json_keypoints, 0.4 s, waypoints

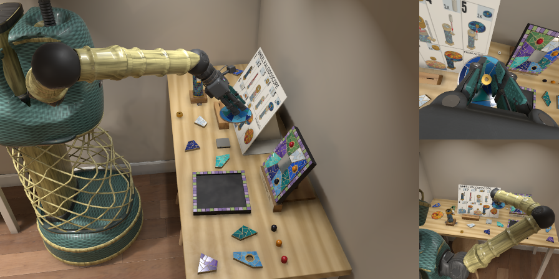R 759 -315 1021, 64 -1 -77, -2 -100 0, 21. Camera 607 -1490 1808, 3 78 -62, 100 -4 0
{"arm": {"points": [683.0, -314.5, 1114.0, 759.6, -294.7, 1021.4, 758.9, -336.0, 1021.2]}}

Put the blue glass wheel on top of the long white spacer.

{"arm": {"points": [641.9, -193.2, 1129.5, 714.7, -167.4, 1037.1, 718.7, -187.0, 1036.9]}}
